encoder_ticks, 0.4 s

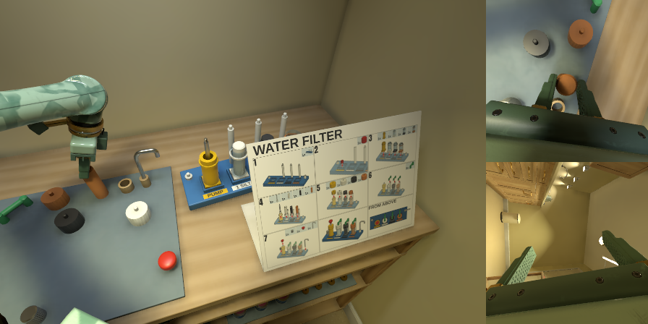R joints 5 21 -120 33 -64 109 -150, -191 -203 744, -79 54 29, 0 -47 88, 110. L joints 85 73 -94 89 114 -118 7, 388 550 982, -26 31 -91, 77 64 0, 33. Torso joints 386. Base. Camera 126 27 1425, 67 23 -71, 33 -94 0
2107,2288,684,2425,1321,3286,341,110,3011,2884,977,3058,3342,705,2123,33,386,0,0,2048

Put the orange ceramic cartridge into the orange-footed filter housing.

2107,2288,684,2423,1320,3287,340,110,3079,2883,991,3102,3422,584,2168,25,386,0,0,2048
